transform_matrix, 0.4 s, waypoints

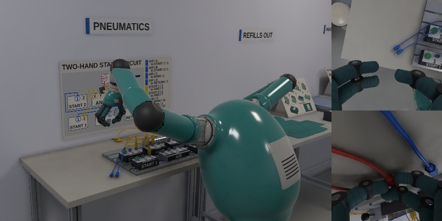R 325 -293 856, 24 60 -77, -81 56 19, 0, tips 0 -6 128, 12 17 130, -12 -2 127. L 346 421 1101, 28 0 -96, 0 -100 0, 21, tips 0 20 130, 12 -19 131, -12 -18 130. Base. Camera -709 1297 1489, 64 -73 -24, -75 -66 2
right matrix: -0.539 -0.809 0.235 0.325 -0.576 0.557 0.598 -0.293 -0.615 0.187 -0.766 0.856; gripper: 0.000; thumb: 0.000 -0.006 0.128; index: 0.012 0.017 0.130; middle: -0.012 -0.002 0.127
left matrix: 0.960 0.003 0.279 0.346 0.003 -1.000 -0.002 0.421 0.279 0.003 -0.960 1.101; gripper: 0.021; thumb: 0.000 0.020 0.130; index: 0.012 -0.019 0.131; middle: -0.012 -0.018 0.130
base: 0.000 0.000 0.000

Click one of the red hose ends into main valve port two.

right matrix: -0.537 -0.810 0.237 0.325 -0.576 0.557 0.599 -0.294 -0.617 0.185 -0.765 0.871; thumb: 0.000 0.007 0.120; index: 0.012 0.000 0.121; middle: -0.012 -0.009 0.122
left matrix: 0.960 0.003 0.279 0.347 0.003 -1.000 -0.002 0.421 0.279 0.002 -0.960 1.101; middle: -0.012 -0.017 0.130
